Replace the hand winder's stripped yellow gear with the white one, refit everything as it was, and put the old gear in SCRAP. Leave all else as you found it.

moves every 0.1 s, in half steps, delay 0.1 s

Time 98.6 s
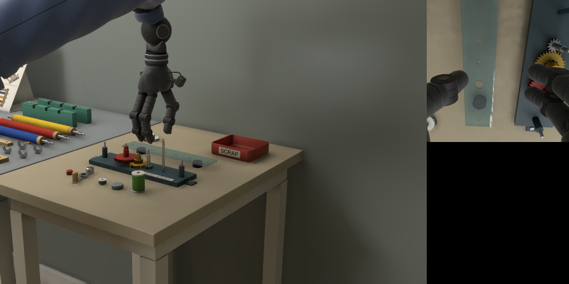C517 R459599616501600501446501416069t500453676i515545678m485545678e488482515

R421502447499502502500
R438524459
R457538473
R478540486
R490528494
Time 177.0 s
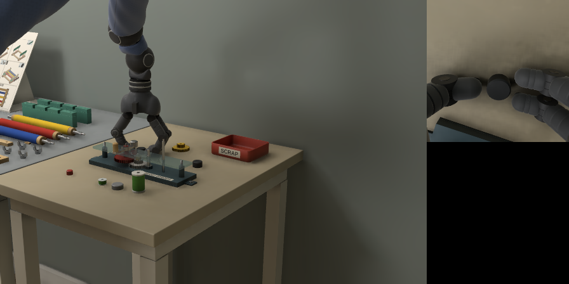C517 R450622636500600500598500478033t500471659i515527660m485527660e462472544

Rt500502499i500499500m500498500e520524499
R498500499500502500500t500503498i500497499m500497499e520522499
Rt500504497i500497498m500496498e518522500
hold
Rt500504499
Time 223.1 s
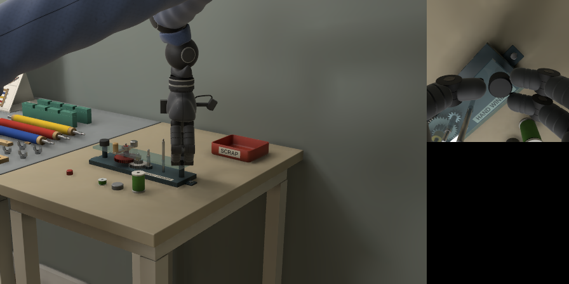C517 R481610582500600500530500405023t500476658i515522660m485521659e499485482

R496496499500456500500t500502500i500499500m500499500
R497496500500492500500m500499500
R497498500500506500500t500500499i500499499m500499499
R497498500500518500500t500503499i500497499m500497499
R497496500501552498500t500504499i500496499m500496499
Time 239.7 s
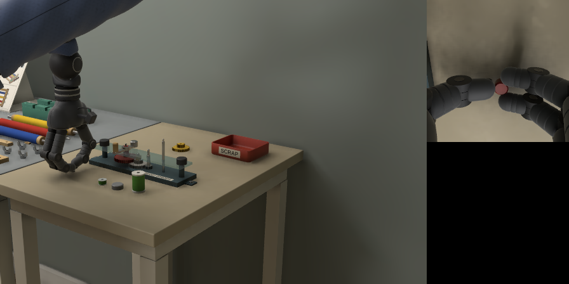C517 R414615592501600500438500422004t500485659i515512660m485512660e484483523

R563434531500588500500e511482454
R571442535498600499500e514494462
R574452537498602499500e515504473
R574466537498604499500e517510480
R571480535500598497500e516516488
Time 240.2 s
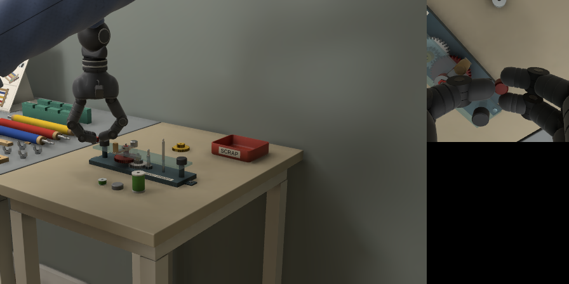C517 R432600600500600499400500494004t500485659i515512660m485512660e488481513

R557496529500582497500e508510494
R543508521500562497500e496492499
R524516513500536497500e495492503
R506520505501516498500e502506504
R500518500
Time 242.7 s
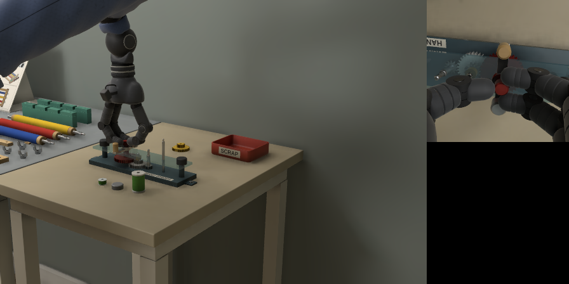C517 R445607605505600495415506552006t500484658i515513660m485512660e485482519

R497496500500500500500t500496500i500506500m500506500
R498486499
R496476499i500503500
R483476507503500503500
R474482515508500507500
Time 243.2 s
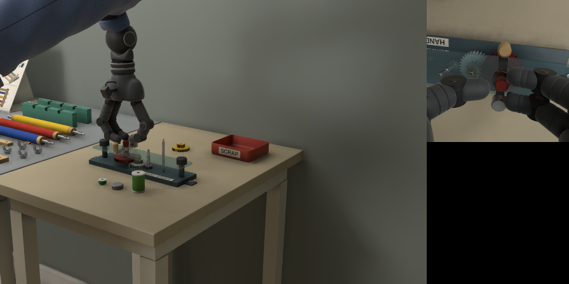C517 R445604606504600495414506551016t500480658i515519660m485519660e485480517

R477500512508500507500
R483516507e509514502
R492526503502500501500e506516508
R494526500e508520507
R496534499t500498503e510526506
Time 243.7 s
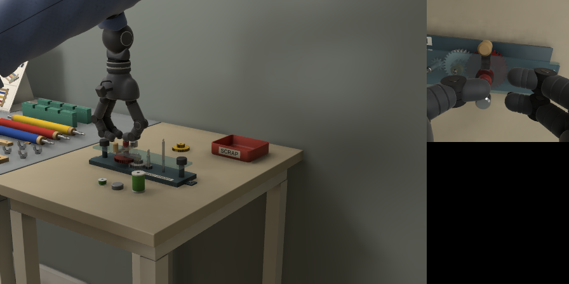C517 R441605608501600499414501551014t500482655i515519660m485519660e487483518

R497538500t500496506
R494534500t500495508
R494532500t500494510
Rt500493511
Rt500492513
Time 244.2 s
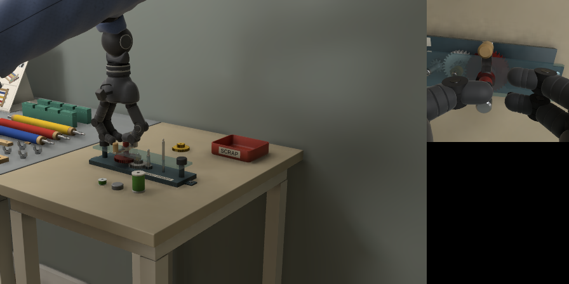C517 R441607608502600499414503552013t500483651i515519660m485519660e486483519

Rt500491514
R494526500t500491515
R494518500t500489516
R494504500t500489516
R494488500t500487515
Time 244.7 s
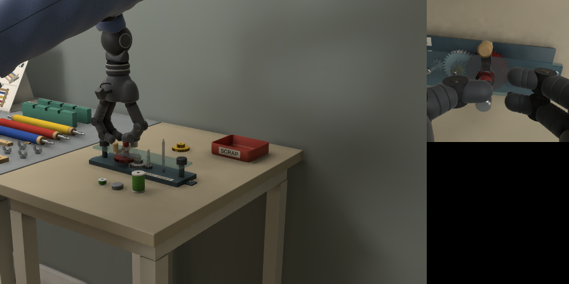C517 R441605608502600499414503552014t500483656i515519660m485519660e486482518

R498480499t500487512
R500478497
R501482496t500491504e503492487
R497488497t500497499
Rt500507492
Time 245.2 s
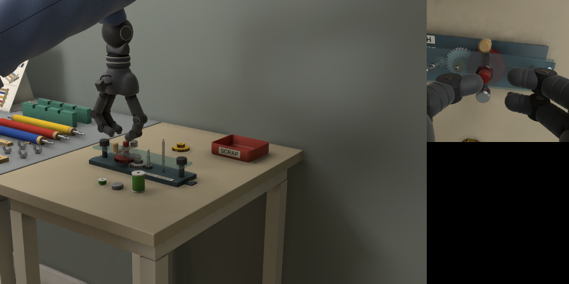C517 R441601608501600499414501551027t500470669i515519660m485519660e486480516

Rt500509491
Rt500508493
Rt500504496
R498496499t500498498i500504500m500504500
R497488495500494500500
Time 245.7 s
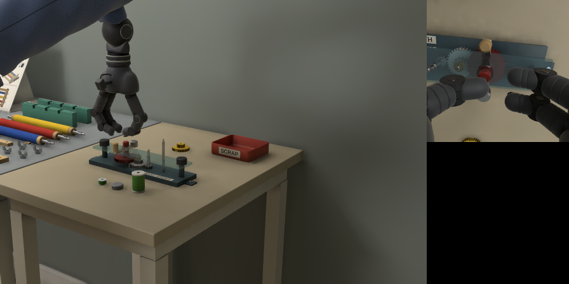C517 R441600608501600499414501551017t500479659i515519660m485519660e486480516

R495480488500484500500
R492482467500458500500
R489492448500430500500e506482460
R488506431500408500500e509484453
R486520424500398500500e514492454
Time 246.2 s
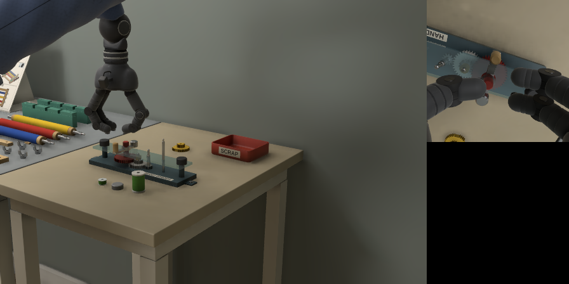C517 R439598600501600500401501515024t500476659i515523660m485523660e486475507

R486532422499394502500e518502455
R485540423497396500500e520508462
R485548429499404502500e521516470
R487552439500416500500e520518477
R490546457500444500500e518524489
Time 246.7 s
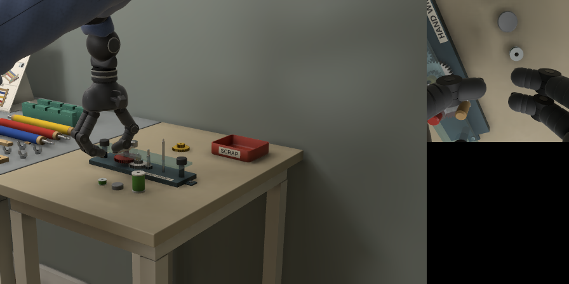C517 R436609580501600500429500429024t500476659i515523660m485523660e491477498

R493534478500472500500
R497518492499488502500
R498506499
hold
hold
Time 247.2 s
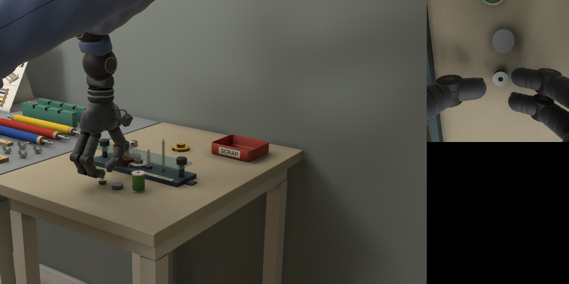C517 R435615575500600500446500416024t500476659i515523660m485523660e492480498

R496504499
R497510497
R498518499
R498524499500498497500
R497522500
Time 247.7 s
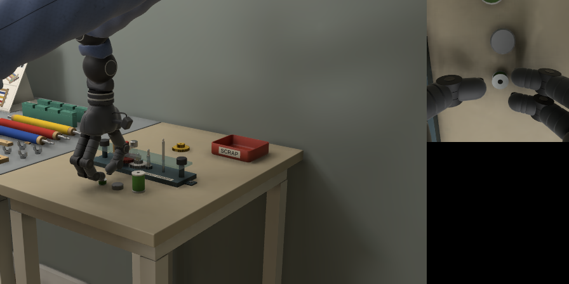C517 R435619575500600499446500416024t500476659i515523660m485523660e493482500

R497516500
hold
R497502497t500506500i500496500m500496500
Ri500495500m500490500
R497500500500502500500t500506500i500495500m500495500
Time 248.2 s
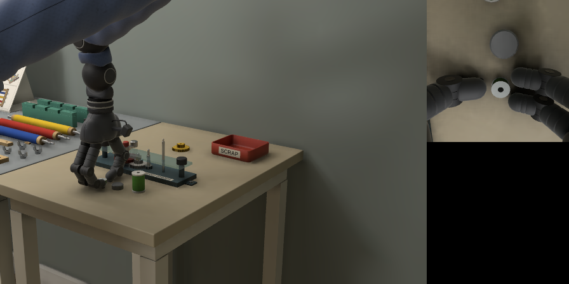C517 R435622575501600499446500416020t500479658i515521660m485521660e494484501

Ri500495500m500495500
Rt500502500i500495500m500497500
Rt500502500
Rt500499500i500500499m500501500
Rt500500499i500500499m500500499
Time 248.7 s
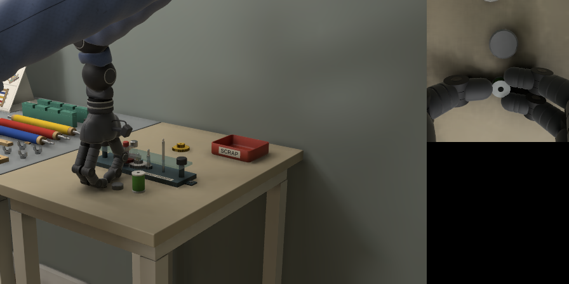C517 R435622575501600499446500416009t500483659i515515660m485514660e494484501

Rt500502498i500498499m500498499
R497496500t500503498i500497499
R497486500t500504499m500497499
R500474503i500497499m500497499e497486485
R511460512e496480480
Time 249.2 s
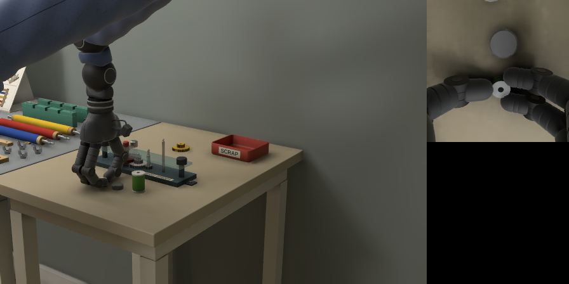C517 R435620575501600499446500416008t500484657i515515659m485514659e493482500

R526448525i500496499m500496499e494476476
R546442542e493476481
R562440557t500503499e492480488
R570446563e491484498
R570456563e492488506
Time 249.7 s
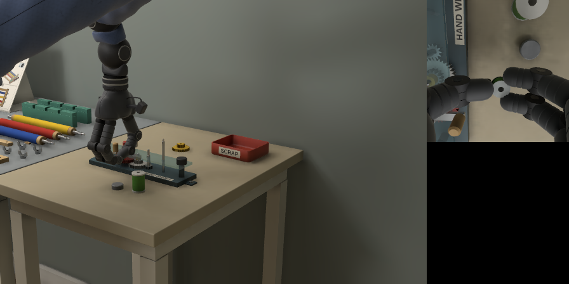C517 R447607585501600499446500416007t500484658i515514660m485514660e490476497

R560470552e494496513
R547484543e496502517
R526502525
R511510512
R503512503
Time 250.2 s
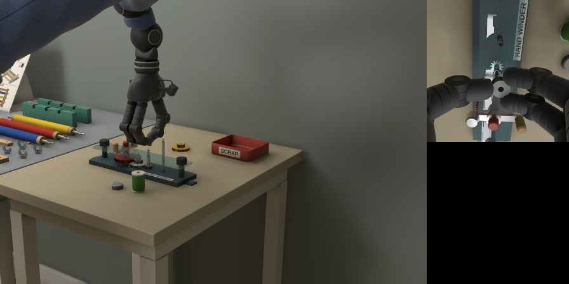C517 R460603596500600499446499416007t500484658i515514660m485514660e489476500

R497508500
R496504499
hold
hold
R497500500496500502500
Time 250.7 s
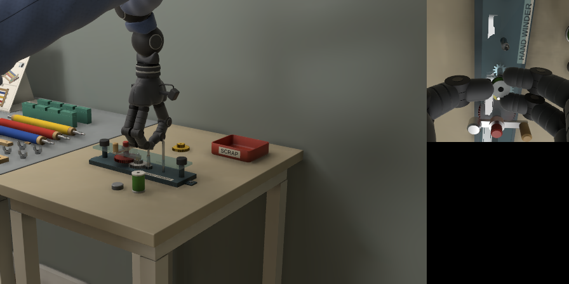C517 R460605596501600499446500416007t500484658i515514660m485514660e490477501

R497502500492500506500
R496504502491500508500
R496504502492500506500
R494502500
R494502498
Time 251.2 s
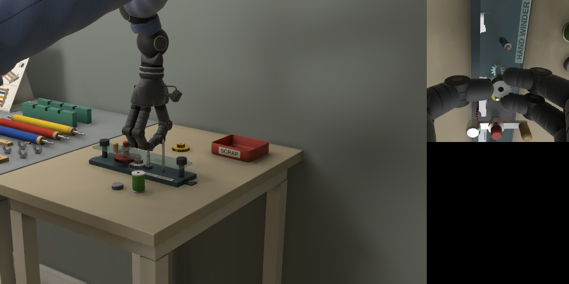C517 R460606596496600493446492416007t500484658i515514660m485514660e489478504

R498502496
R503502497
R502500501
R498498506
R495502503498500499500
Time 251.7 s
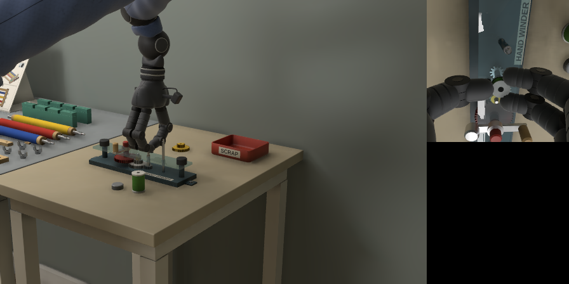C517 R460607596496600493446492416007t500484658i515514660m485514660e490479505

R496504499t500503499i500495497m500496497
hold
hold
hold
hold
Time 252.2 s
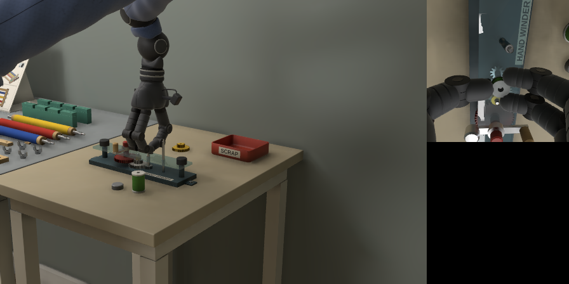C517 R460608596496600492446491416007t500484658i515514660m485513659e490479505

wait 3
R497502500
R497506500
R497508500
R497506500
hold
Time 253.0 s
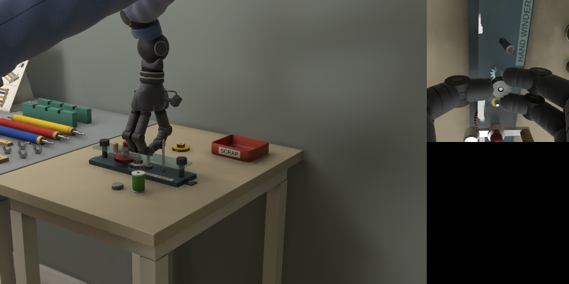C517 R460610596496600492446491416007t500484658i515514660m485513659e490480506

hold
R496498499
hold
R497498500
hold
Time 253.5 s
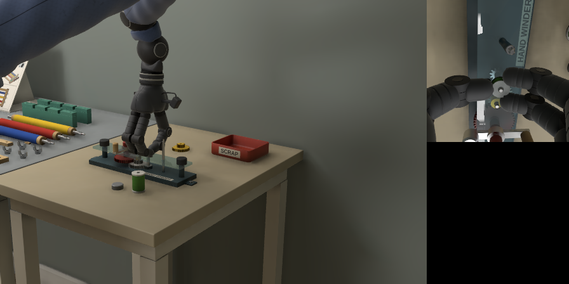C517 R460610596496600492446491416007t500484658i515514660m485513659e490480506

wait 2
Ri500496498m500496498
Rt500501500i500498499m500498499
Rt500499500i500501500m500501500
Rt500498500i500502500m500502500
R497496500t500497500i500503500m500503500
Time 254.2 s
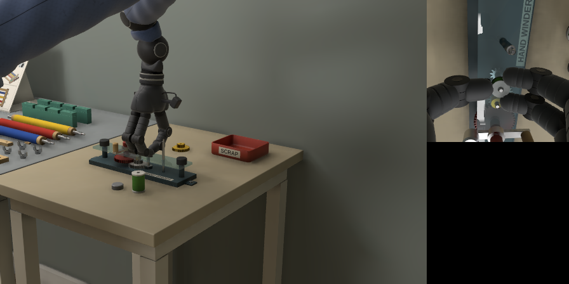C517 R460610596496600492446491416009t500483658i515515660m485514660e490480506

R497484500t500496500i500504500m500504500
R498470499t500499500i500502500m500502500e494484492
R500452497500498500500t500493500i500508500m500509500e490474484
R505440494502492501500e490472475
R520440486503478500500
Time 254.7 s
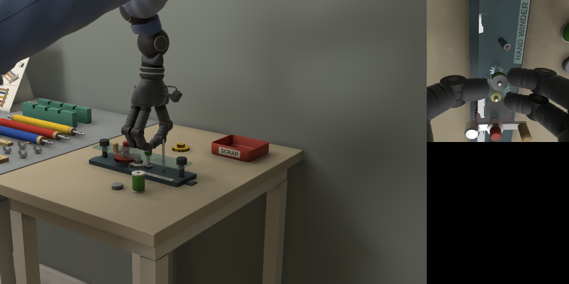C517 R460603596496600493447492416021t500477658i515521660m485521660e488475502

R536452473504464498500
R557474462507446498500
R570496452508432499500
R569522451507434498500e536532434
R558538458505444497500e540546448
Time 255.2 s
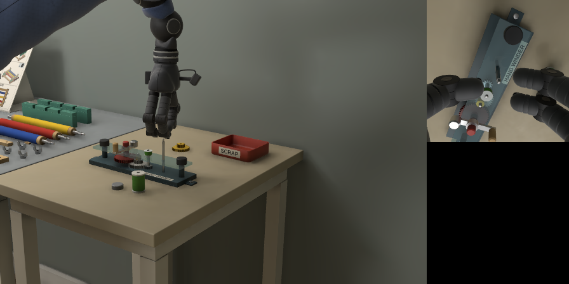C517 R474596587499600497489497401029t500473658i515525660m485525660e491473485

R535540475503464497500e531542471
R514528491501484498500e523538488
R500514497e515526497
R497502500501498498500e508514499
hold
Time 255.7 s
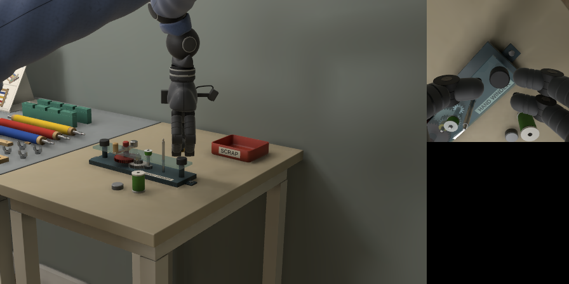C517 R481604582500600499512499401029t500473658i515525660m485525660e496480481

hold
R498508499
R497520497
R497526497
R497522500500498500500
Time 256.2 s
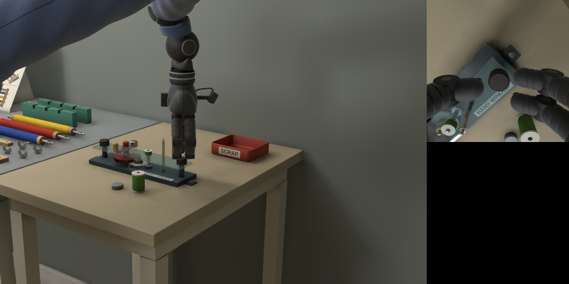C517 R481607582500600500512500401029t500473658i515525660m485525660e498483481

R497512500
Rt500505500i500496500m500496500
Rt500506500i500495500
R497498500498502499500i500495500m500496500
R497498500t500498500i500495500m500496500
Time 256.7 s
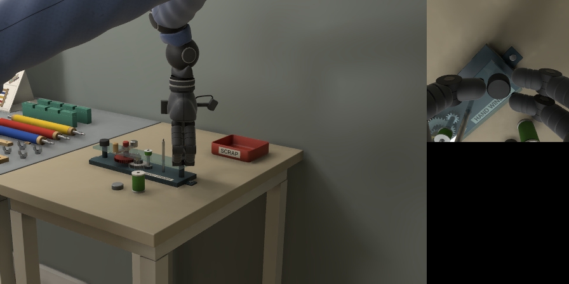C517 R481610582500600500513500401022t500477658i515522660m485522660e498484482

R497498500500502500500i500496500m500496500
Rt500498500i500501500m500499500
Rt500503499i500498499m500499499
Rt500508498i500495498m500496499
Rt500509496i500493497m500494497
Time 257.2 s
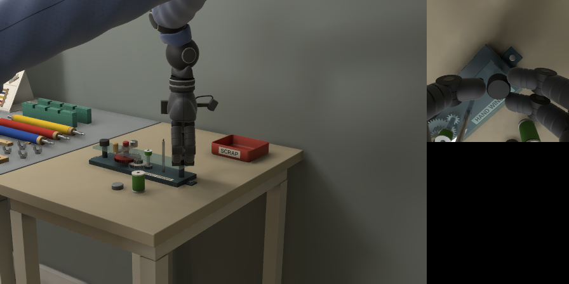C517 R482610582500600499512499401019t500477658i515518660m485519659e498484482

R497496500500506500500m500495498
R498496499500538500500t500507497i500493497m500495498
R498496499501572498500t500507497e508516497
R496496499501590498500m500494498
R493496499500596500500i500496498m500492497e511520496
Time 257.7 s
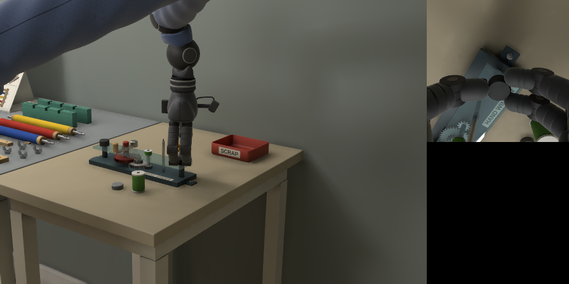C517 R482610582501600500477500403014t500480657i515514659m485519660e499486481

R493496499500598500500
R492494501501594498500t500508497m500490496
R493496502501562498500e506514500
R493496502500526500500t500507497i500501501
Ri500502502
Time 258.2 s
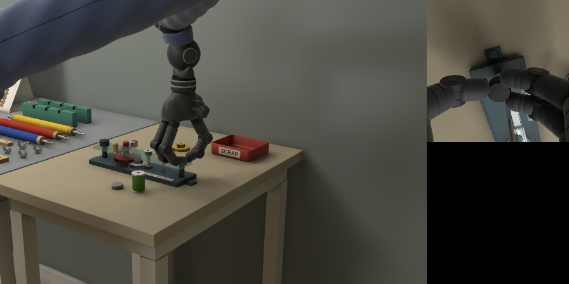C517 R482610581500600500419500442013t500480658i515511657m485519660e501489480

Rt500506498m500491496
Rt500505498m500493496
Rt500502499i500501500m500497498
Rt500499500m500501500
Rt500498500i500502500m500502500
R493496505t500497500i500504500m500503500
R493486505t500496500i500505500m500504500
R493474505t500499500i500508501m500501500
R492460503t500492500i500518502m500508500
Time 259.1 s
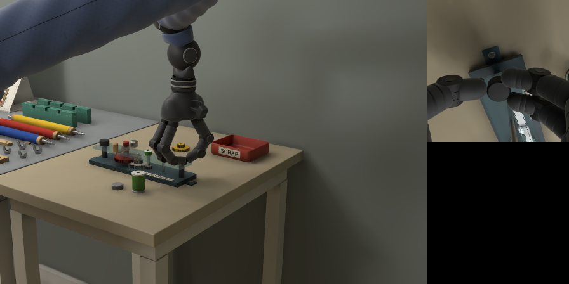C517 R482609581500600500418500442021t500475658i515515658m485523660e501489480

R491454498498498499500i500519502
R476462482498490499500i500511501
R457472468500482500500i500502501
R433486452500472500500i500498500e498488469
R416502441500462500500e498492469
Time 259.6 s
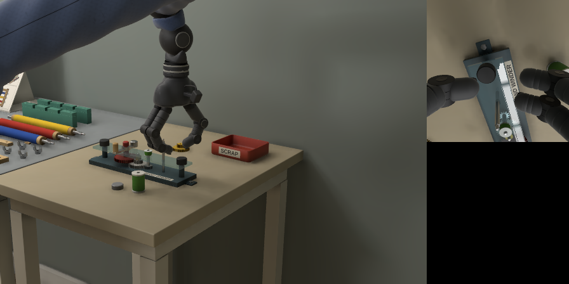C517 R475600577501600500424500435040t500468658i515531660m485530660e499484475

R417518444499462502500e503500476
R427528450499468502500
R451532465499478502500
R475528483499490502500
R490516494499496502500
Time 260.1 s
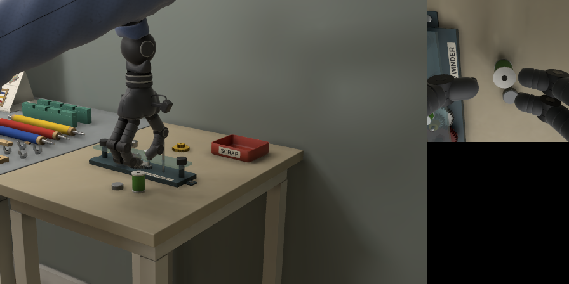C517 R458606565501600500445501417040t500468658i515530660m485530660e500485473

hold
hold
R497504500
R498514499
R498522499
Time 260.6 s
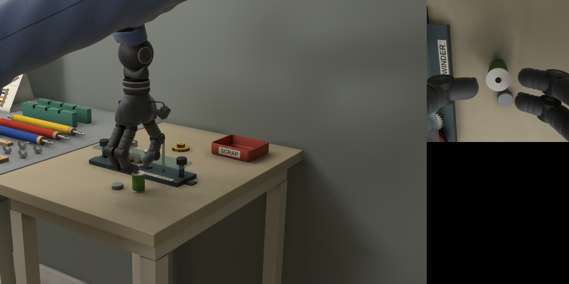C517 R457609564501600499446500416040t500468658i515530660m485530660e500487473

R498526499500498500500
R497524500
R497516500
R497508500
Rt500505500i500496500m500495499
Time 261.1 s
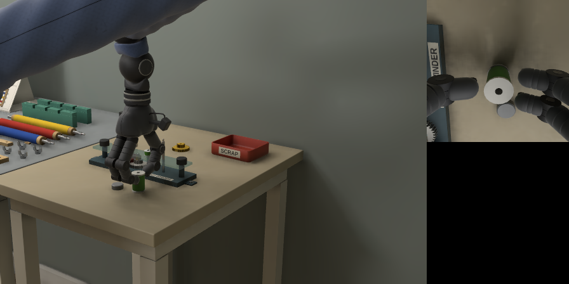C517 R458615564501600499446500416040t500468658i515530660m485530660e502490475

Rt500512500i500488500m500488499
Rt500505501i500495501m500496500
R497498500500502500500t500500499i500499500m500499500
Rt500501499i500499499m500499499
Rt500505498i500496498m500496498
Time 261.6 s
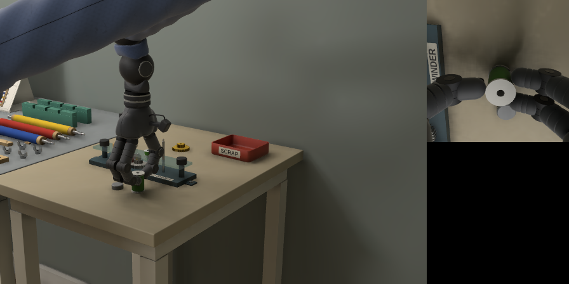C517 R458615564501600499446500416027t500474658i515524660m485524660e502490475

Ri500496498m500495498
Rt500498501i500499501m500500501
Rt500500501i500499500
R498496499t500503499i500497499m500498499
R497486500t500506497i500496498m500496498e498492493
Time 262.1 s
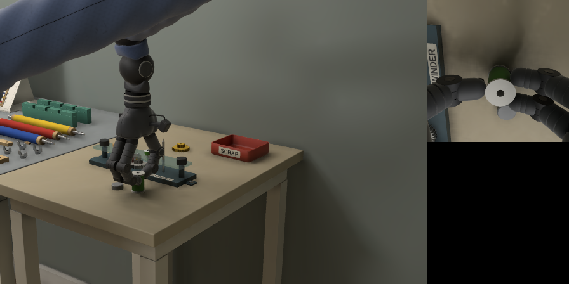C517 R458615564500600499446500416023t500476658i515522660m485523660e502490475

R497474503e494484492
R504454517t500505498i500495499m500495499
R514438533
R521424552
R526420565i500495498e476460527
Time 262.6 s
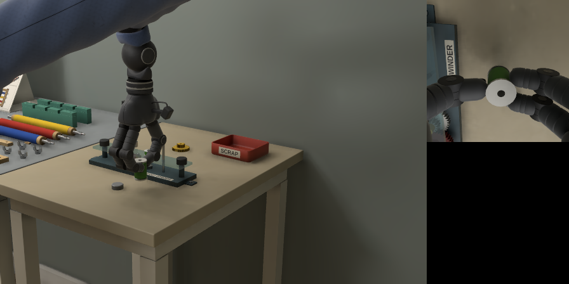C517 R460605569500600499446500416021t500478657i515521660m485521660e498483476

R529420573e474460536
R529428570e476468540
R526446562e480478538
R519466548
R512490529
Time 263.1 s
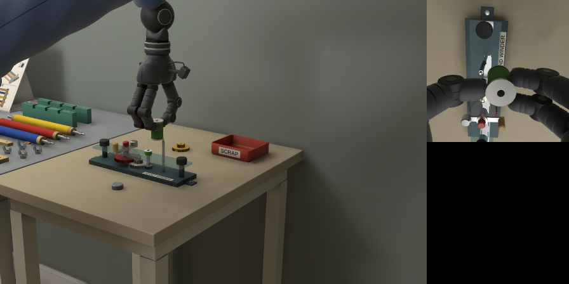C517 R468587587500600499446499416021t500478658i515521660m485521660e492475485

R504506514
R499510504
R497508500
hold
hold
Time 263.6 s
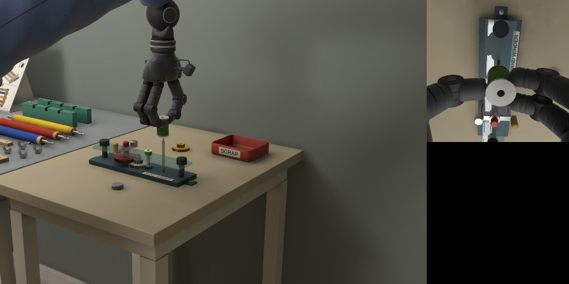C517 R470589590500600499446499416021t500478658i515521660m485521660e493476487

hold
R500502500496500502500
R502508501493500502500
R499512502
R497512500497500500500
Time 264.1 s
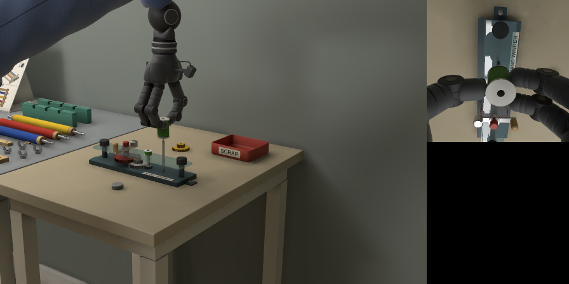C517 R470591590499600496446496416021t500478658i515521660m485521660e493477490

R494508498
R494504498
R498502499
R504502498
R502502501
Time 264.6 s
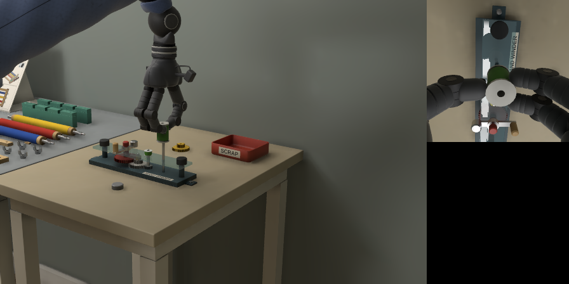C517 R470593590499600496446496416020t500478657i515521660m485521660e493478491

R496500505
R495498503
R496500499
R497500497
hold
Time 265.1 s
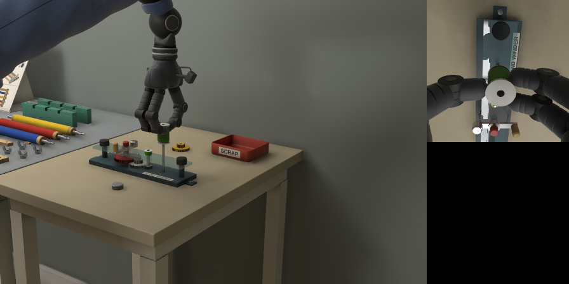C517 R470594590499600495446496416021t500478658i515521660m485521660e493478491

hold
hold
R497508500
R498522499
R498536499e509518505
R497540500
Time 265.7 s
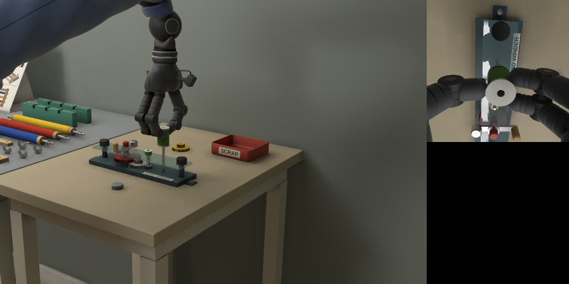C517 R470597590499600495446496416021t500478658i515521660m485521660e494480492

R496532499
R496520499
R497508500
hold
hold
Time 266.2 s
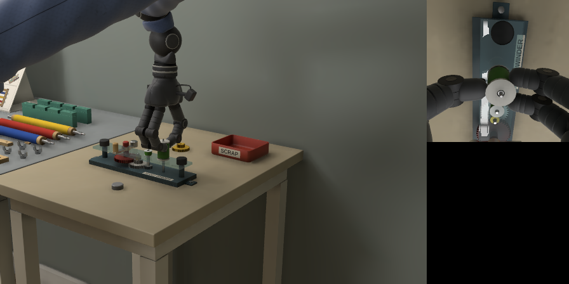C517 R470604590499600495446496416021t500478658i515521660m485521660e495483493

Rt500504499i500496498m500497499
Rt500501500i500499500m500499500
Rt500499500i500501500m500501500
R496496499t500498500i500502500m500502500
R496484499t500497500i500503500m500503500
R497472500t500500499i500500499m500500499
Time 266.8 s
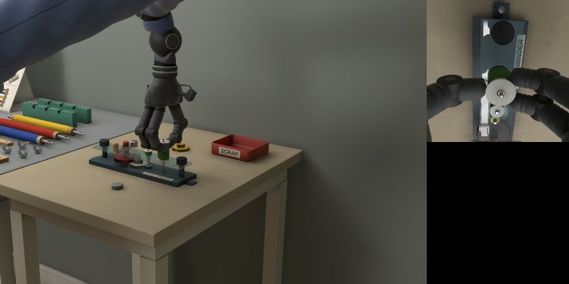C517 R470604590499600495446496416024t500476658i515523660m485523660e495483493

R497458500t500497500i500504500m500504500
R493452496t500497500
R481458486t500497501e494480479
R467476471501500498500e498486475
R449500455e508500470
